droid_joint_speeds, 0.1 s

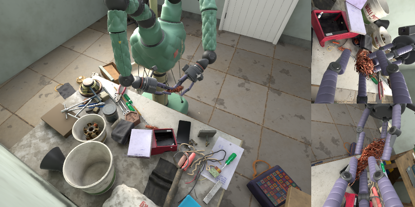R joints 71 26 3 115 -118 -64 119, 350 -461 244, 72 54 -44, 45 12 88, 22. L joints -39 68 15 69 75 46 131, 391 -442 250, -32 -84 -44, -30 -35 89, 52. Torso joints 299. Camera 691 -1106 1023, -36 52 -77, 85 52 -4

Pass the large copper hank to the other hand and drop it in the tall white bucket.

[0.00, 0.00, 0.00, 0.00, 0.00, 0.00, 0.00, 1.00, 0.00, 0.01, -0.02, -0.02, -0.03, 0.01, 0.04, 0.88, 0.000]
